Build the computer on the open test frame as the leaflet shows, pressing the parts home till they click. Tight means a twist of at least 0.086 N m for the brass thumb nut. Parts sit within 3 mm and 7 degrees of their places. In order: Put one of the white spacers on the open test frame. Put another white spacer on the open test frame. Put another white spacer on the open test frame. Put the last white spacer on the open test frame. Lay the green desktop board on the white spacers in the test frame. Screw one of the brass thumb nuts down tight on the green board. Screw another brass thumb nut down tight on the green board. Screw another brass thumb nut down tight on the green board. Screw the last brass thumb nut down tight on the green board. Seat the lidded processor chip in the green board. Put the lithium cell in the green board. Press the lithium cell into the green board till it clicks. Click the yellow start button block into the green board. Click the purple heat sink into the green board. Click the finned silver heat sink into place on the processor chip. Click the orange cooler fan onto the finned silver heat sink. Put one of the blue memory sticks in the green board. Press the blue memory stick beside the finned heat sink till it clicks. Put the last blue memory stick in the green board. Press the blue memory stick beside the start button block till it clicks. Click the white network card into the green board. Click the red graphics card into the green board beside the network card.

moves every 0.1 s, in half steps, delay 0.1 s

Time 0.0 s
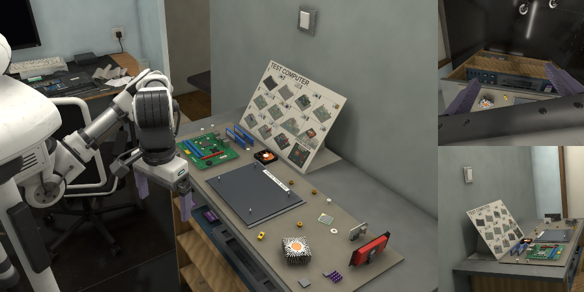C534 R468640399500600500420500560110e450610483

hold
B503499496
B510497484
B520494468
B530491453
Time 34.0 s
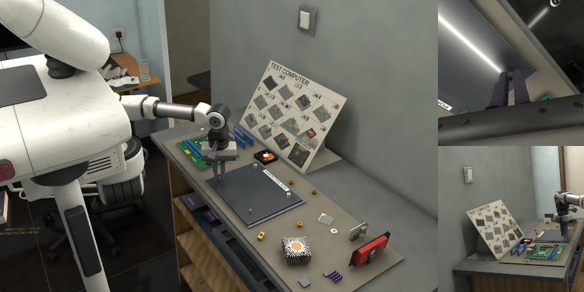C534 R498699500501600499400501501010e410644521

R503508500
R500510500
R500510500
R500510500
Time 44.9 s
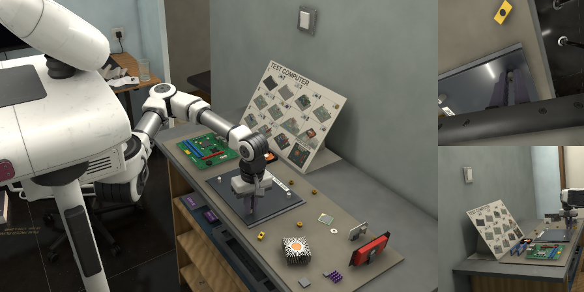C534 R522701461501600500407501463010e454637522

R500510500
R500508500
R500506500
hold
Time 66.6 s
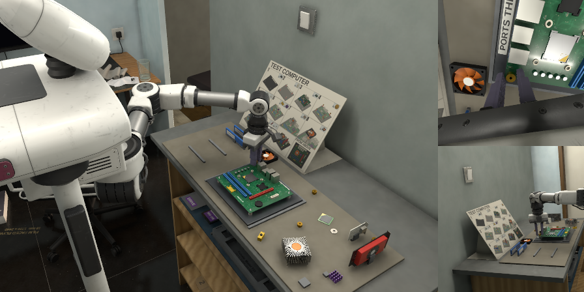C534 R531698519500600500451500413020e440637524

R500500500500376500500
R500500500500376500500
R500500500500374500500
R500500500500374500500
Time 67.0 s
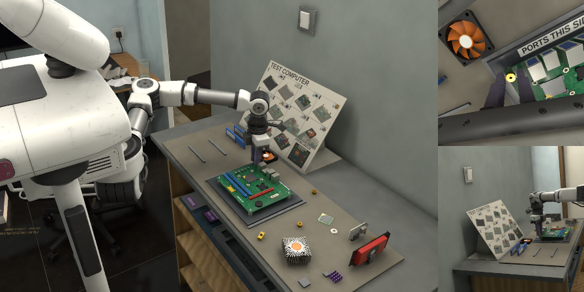C534 R531698519500600499538499408020e440633524

R500500500500376500500e500486497
R500500500500376500500
R500500500500376500500
R500500500500374500500
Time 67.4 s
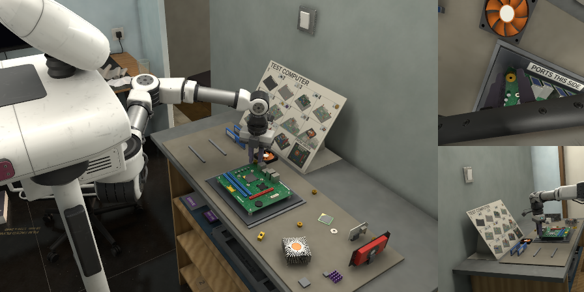C534 R531698519500600499596499472020e440630523

R500500500500374500500
R500500500500376500500
R500498500500376500500
R500500500500376500500
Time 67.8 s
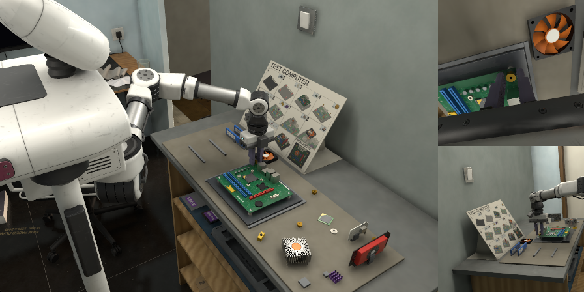C534 R531698519501600500582500558020e441625522

R500500500500384500479e506480492
R500500500500424500500
R500500500500470500500
hold
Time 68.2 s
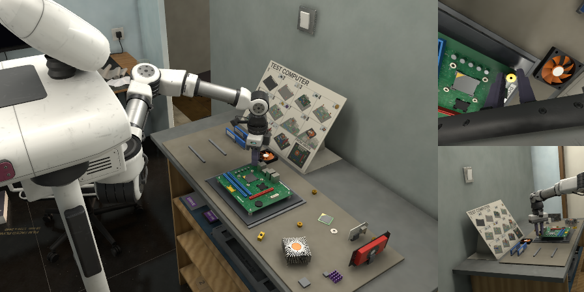C534 R531698519501600500528500596020e442620520

hold
R500500500
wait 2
R500500500500550500500
R500500500500600500500
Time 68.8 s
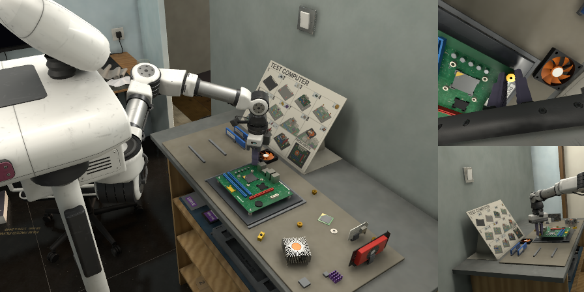C534 R531698519501600500528500596014e442620520

R500500500500622500500
R500500500500624500500
R500500500500624500500
R500500500500624500500
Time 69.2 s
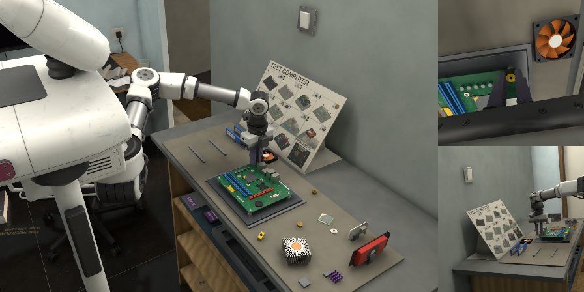C534 R531698519501600500588499548014e441625522

R500500500500626500500
R500500500500626500500
R500500500500624500500
R500500500500624500500e498526506
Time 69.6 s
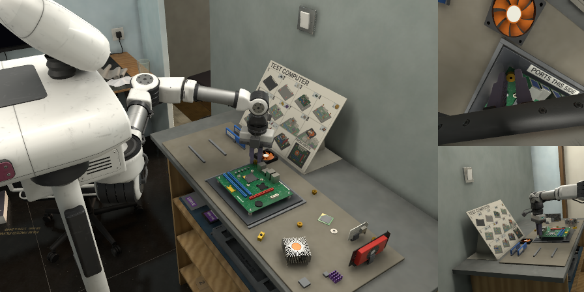C534 R531698519501600499592499461014e440630523

R500500500500626500500
R500500500500626500500
R500500500500624500500
R500500500500624500500
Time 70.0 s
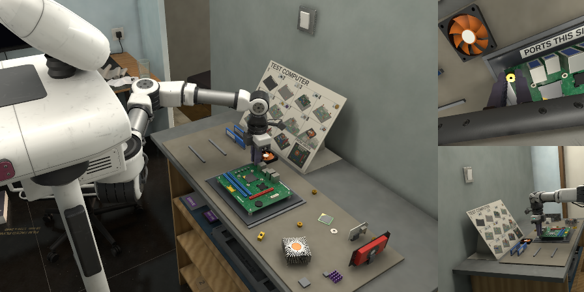C534 R531698519500600499527499404014e440634524

R500500500500626500500
R500500500501626498500
R500500500500624500500
R500500500500624500500
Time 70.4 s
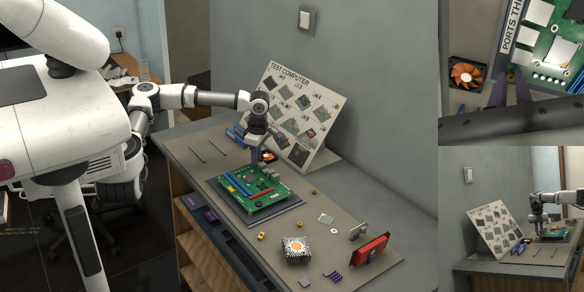C534 R531698519500600499441500419014e440637524

R500500500500626500500
R500500500500626500500
R500500500500624500500
R500500500500624500500
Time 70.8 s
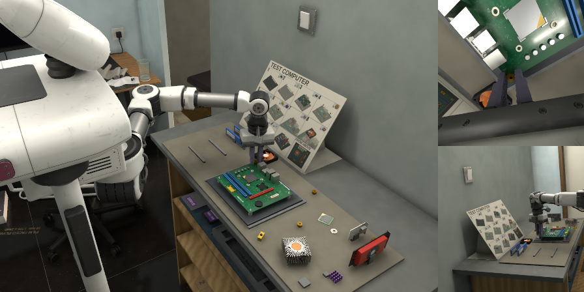C534 R531698519500600500400500495014e440640525

R500500500500626500500e499516502
R500500500500626500500
R500498500500624500500
R500498500500616500510
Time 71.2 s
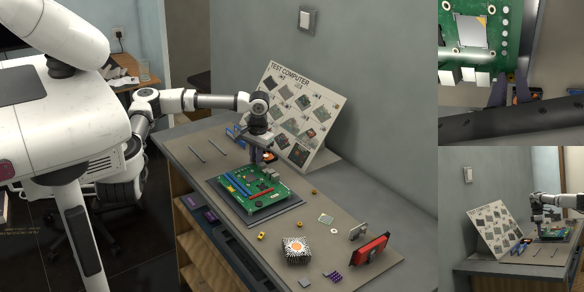C534 R531698519500600500434500575014e440642525

R500498500500576500506
R500498500500530500500
hold
R501502498500492500500
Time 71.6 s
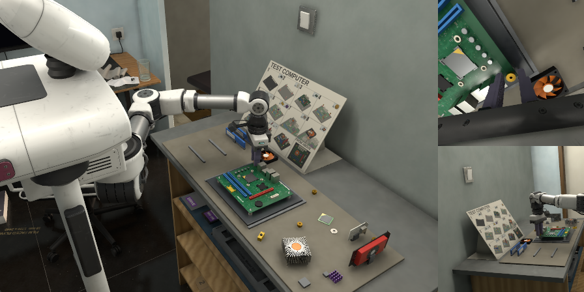C534 R531698519501600500484500599024e440643525

R501502498500450500500
R500500500500404500500
R500500500500380500500
R499500502500376500500
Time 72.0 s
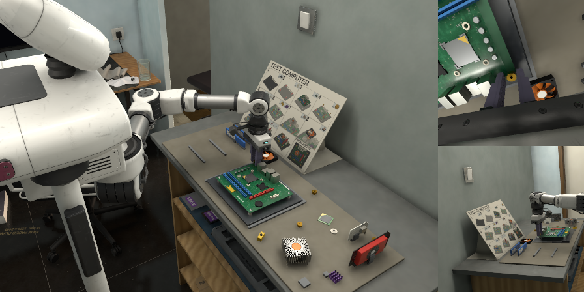C534 R531698519500600500452500588020e440642525

R500500500500374500500
R500500500500374500500e500500500
R500500500498376499500
R500500500498376499500
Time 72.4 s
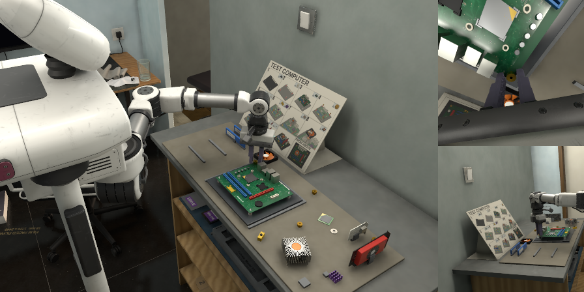C534 R531698519500600500401500517020e440641525

R500500500500374500500
R500500500500374500500
R500500500500376500500
R500500500500376500500
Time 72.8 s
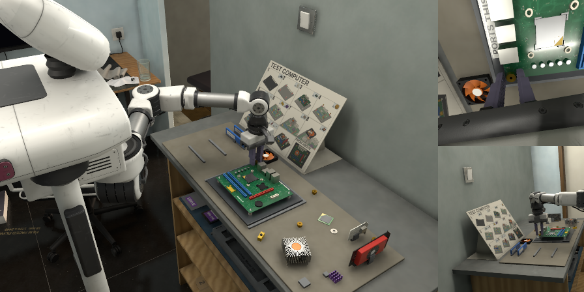C534 R531698519500600500425500433020e440639525

R500500500500376500500
R500500500500374500500
R500500500500374500500
R500498500500376500500
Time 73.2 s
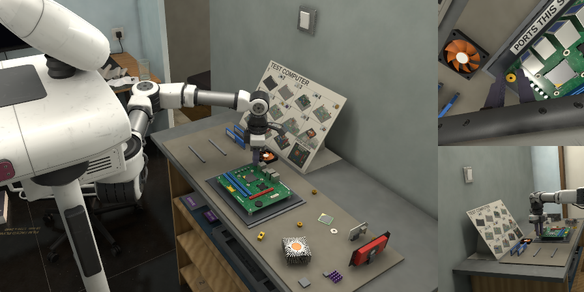C534 R531698519500600500505500400020e440635524

R500498500500376500500
R500500500500374500500
R500500500500374500500
R500500500500376500500
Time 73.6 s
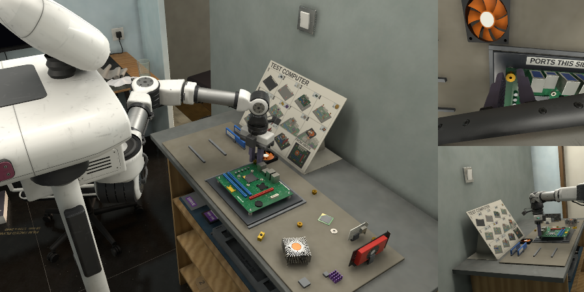C534 R531698519500600500582499442020e440631523

R500500500500376500500
R500500500500376500500
R500500500500374500500
R500500500500374500500e502480494
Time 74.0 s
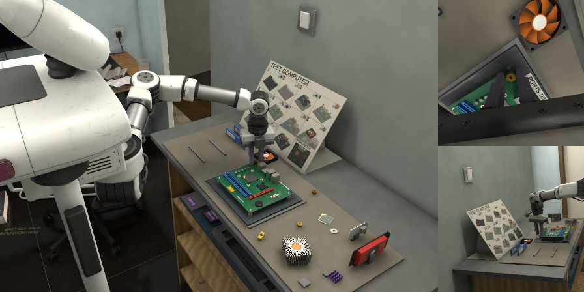C534 R531698519500600500596500528020e441626522

R500500500500376500500
R500500500500384500479
R500498500500426500500
R500500500500470500500
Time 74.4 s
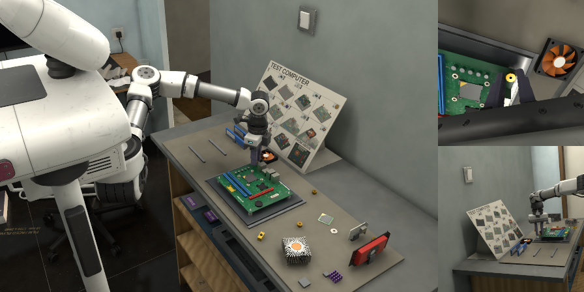C534 R531698519501600500540500592020e441621520

R500500500
hold
hold
hold
hold
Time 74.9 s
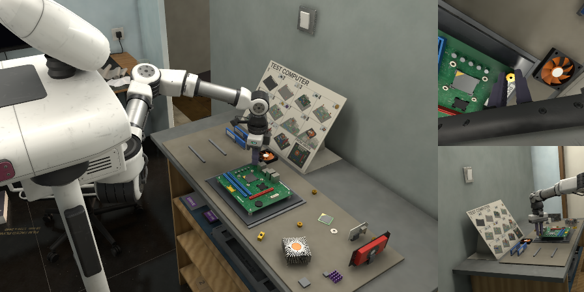C534 R531698519501600500528500596014e442620520

R500500500500550500500
R500500500500600500500
R500500500500624500500
R500500500500624500500
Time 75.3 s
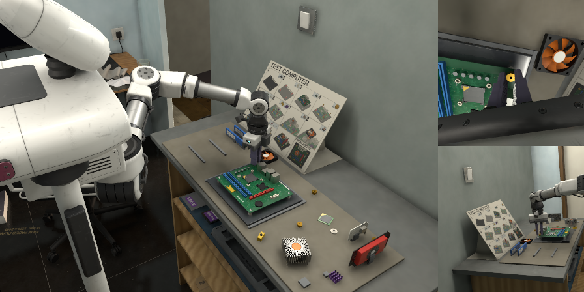C534 R531698519501600500567500574014e441622521

R500500500500624500500
R500500500500624500500
R500500500500626500500e497530508
R500500500500626500500
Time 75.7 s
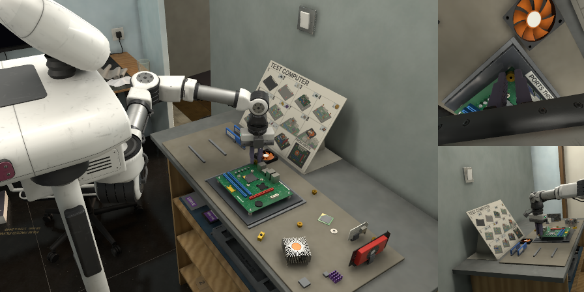C534 R531698519501600500600499494014e440627522

R500500500500624500500
R500500500500624500500
R500500500500626500500
R500500500500626500500
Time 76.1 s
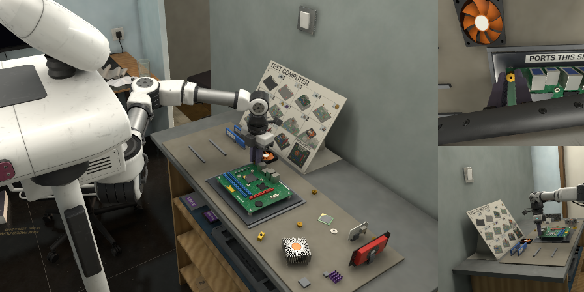C534 R531698519501600500558499418014e440633523

R500500500500624500500
R500500500500624500500
R500500500500626500500
R500500500500626500500
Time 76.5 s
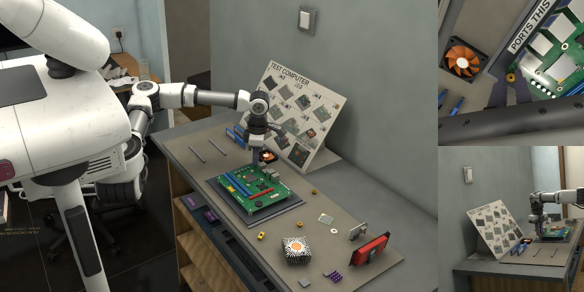C534 R531698519500600500472500404014e440636524

R500500500500624500500
R500500500500624500500
R500500500500626500500
R500500500500626500500
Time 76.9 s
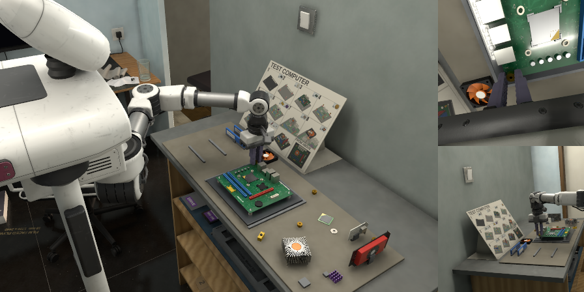C534 R531698519500600500407500462014e440639524

R500500500500624500500
R500500500500624500500e499516502
R500500500500626500500
R500500500500626500500
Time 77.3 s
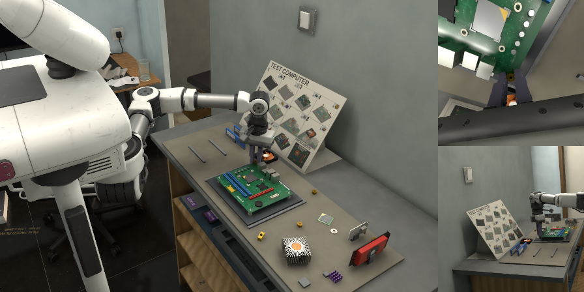C534 R531698519500600500413500549014e440641525

R500500500500624500500
R500500500500616500510
R500500500500576500507
R501500498500530500500
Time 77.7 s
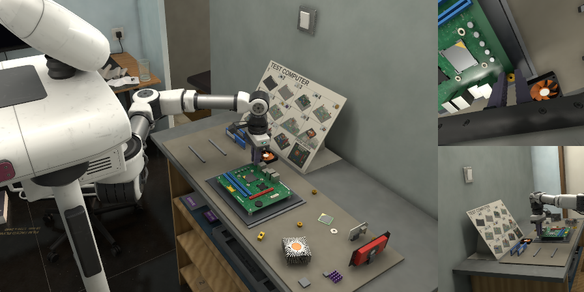C534 R531698519500600500478500598014e440643525

hold
hold
hold
R499500502500492500500
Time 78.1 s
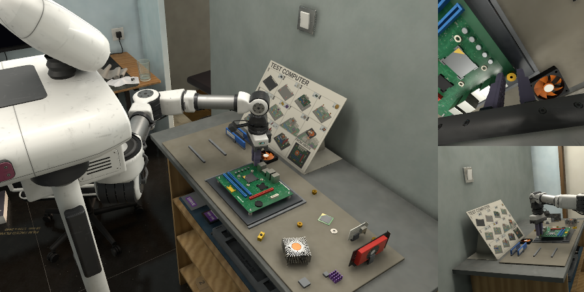C534 R531698519500600500484500599021e440643525

R499500502500450500500
R500500500500404500500
R500500500500380500500
R500500500500376500500e500498500
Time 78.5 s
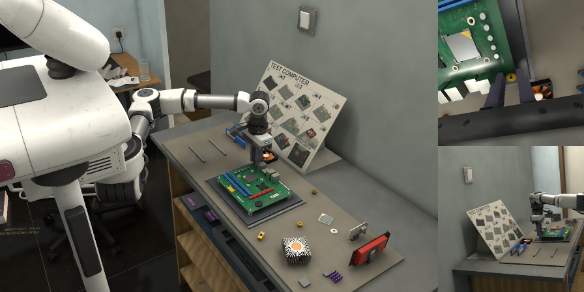C534 R531698519500600500442500582021e440643525

R500500500500376500500
R500500500500376500500
R500500500500374500500
R500500500500374500500
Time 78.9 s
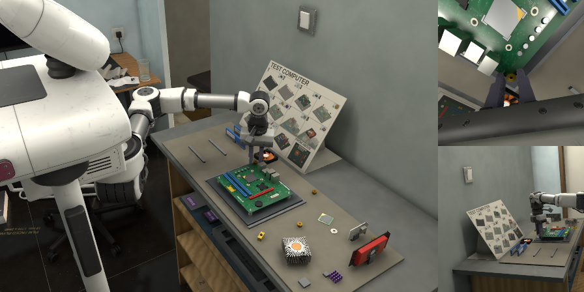C534 R531698519500600500400500506021e440641525

R500500500500376500500
R500498500500376500500
R500498500500374500500
R500500500500374500500
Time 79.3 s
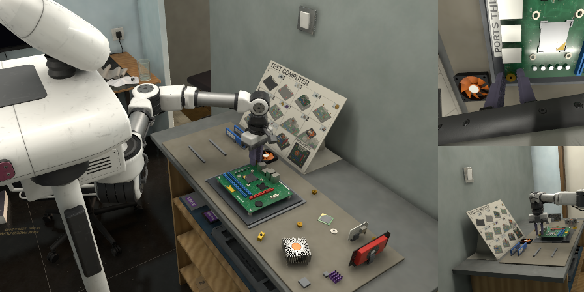C534 R531698519500600500433500426021e440638524

R500500500500376500500
R500500500500376500500
R500500500501374498500
R500500500501374498500e497486498
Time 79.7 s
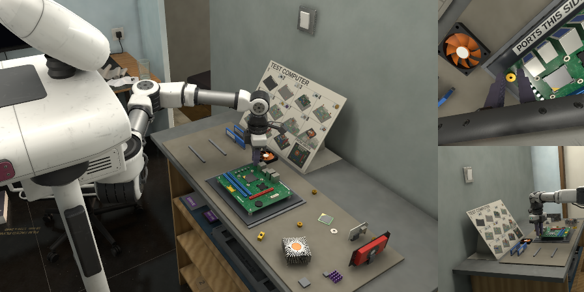C534 R531698519500600499517499401021e440635524

R500500500500376500500
R500500500500376500500
R500500500500376500500
R500500500500374500500
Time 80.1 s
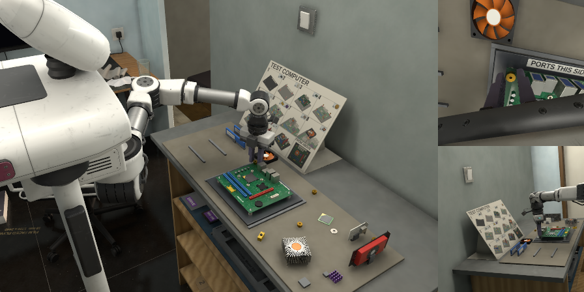C534 R531698519500600500587500451021e440632523

R500500500500374500500
R500498500500376500500
R500500500500376500500e501482496
R500500500500376500500
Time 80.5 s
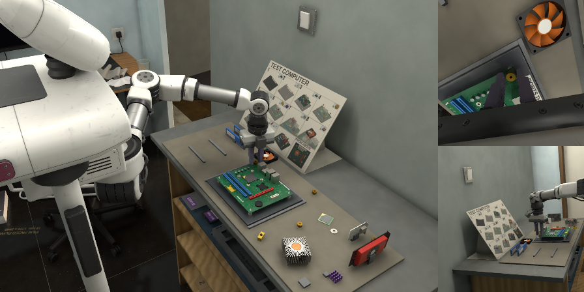C534 R531698519500600500592500538021e441626522

R500500500500374500500
R500500500500382500479
R500500500500426500500
R500500500500472500500
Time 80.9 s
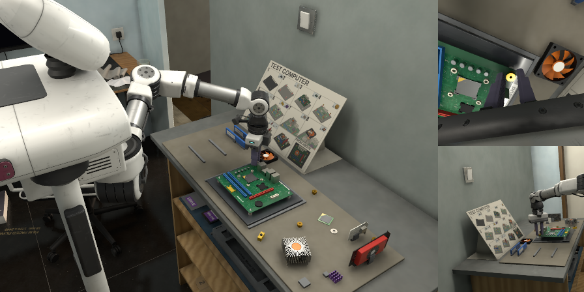C534 R531698519500600500533500595021e441622521

hold
hold
R500500500500500500500
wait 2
R500500500500546500500
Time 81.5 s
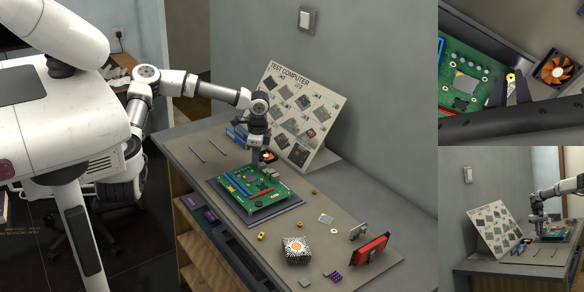C534 R531698519500600500528500596014e442621520

R500500500500592500500
R500500500500614500500
R500500500500616500500
R500500500500616500500e494528508
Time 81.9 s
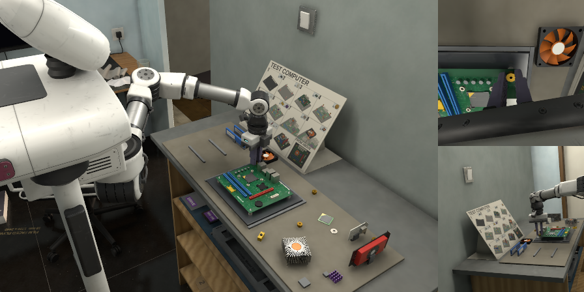C534 R531698519500600500579500562014e441624521

R500500500500616500500
R500500500500616500500
R500500500500616500500
R500500500500616500500
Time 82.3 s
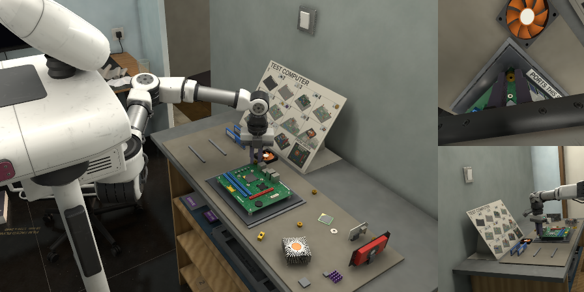C534 R531698519501600500599499483014e440629523

R500500500500616500500
R500500500500616500500
R500500500500616500500
R500500500500616500500
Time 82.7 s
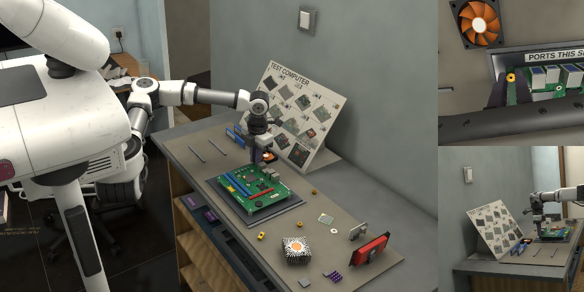C534 R531698519501600500553499415014e440633524

R500500500500616500500e502524504
R500500500500616500500
R500500500500616500500
R500500500500616500500
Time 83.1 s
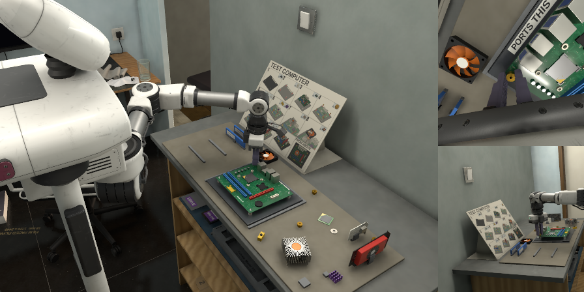C534 R531698519501600499473500404014e440637524

R500500500500616500500
R500500500500616500500
R500500500500616500500
R500500500500616500500
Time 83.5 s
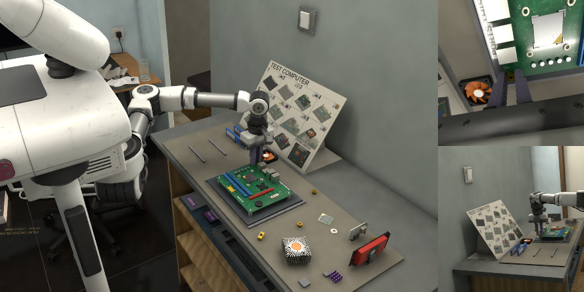C534 R531698519500600499411500455014e440639525

R500500500500616500500
R500500500500616500500
R500500500500616500500
R500498500500616500500
